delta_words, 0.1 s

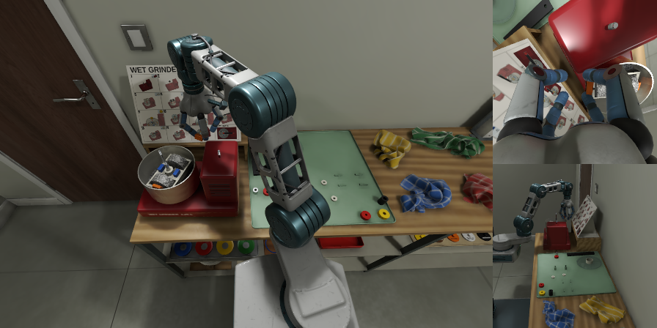R -151 499 542, 1 100 -1, -95 0 -31, 44, tips 0 -31 157, 32 0 158, 0 32 158, -31 0 157. Base. Camera 774, 0 79 62, 100 0 0

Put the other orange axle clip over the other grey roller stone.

R left 55 down 17 away 5 ccw 4 close 15t500500500i488500496m500488496r500500500
